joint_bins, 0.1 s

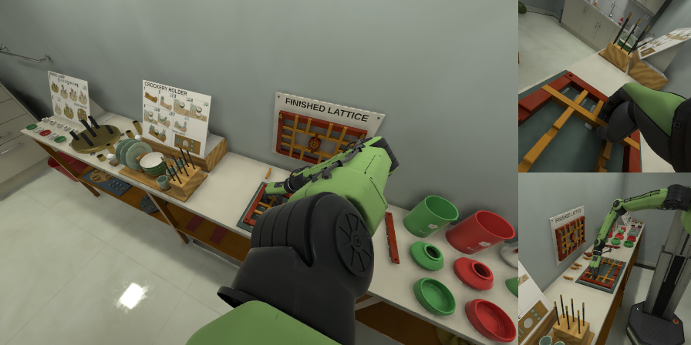R joints -51 66 78 17 66, 237 -533 35, 6 5 -100, 100 4 6, 12, tips 15 32 124, 23 60 126, 6 59 125, -10 37 62. Torso joints 802. Base. Head -65 48. Camera 83 -72 776, 28 -61 -74, -91 -42 0

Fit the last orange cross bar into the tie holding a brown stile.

123 136 126 137 138 78 128 125 128 128 132 128 128 132 128 128 129 129 128 128 128 128 128 128
